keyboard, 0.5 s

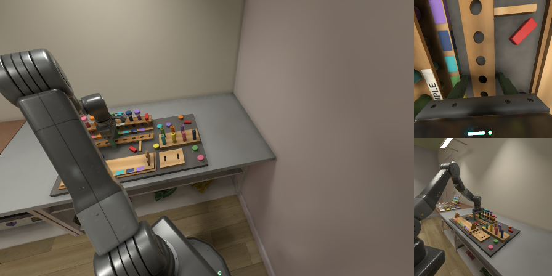R -460 624 589, 0 100 0, 24 0 -97, 68. Base. Camera 654, 0 71 70, 100 0 0

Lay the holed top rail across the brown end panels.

> x26
